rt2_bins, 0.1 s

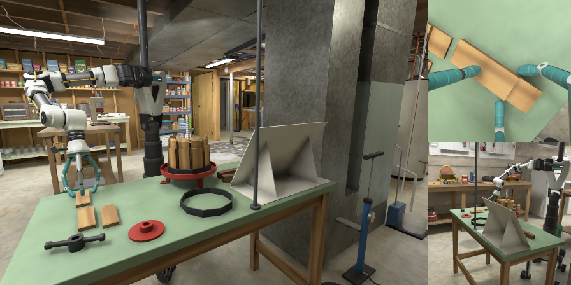R 249 -626 19, 30 -17 -94, -81 47 -34, 61, tips 0 -37 200, 32 18 200, -32 18 199. Base. Camera 1053 -1045 342, -47 86 -18, 88 48 -1

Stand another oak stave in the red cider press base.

0 128 128 128 128 128 128 181 128 129 128 128 128 128 129 128 128 128 128 128
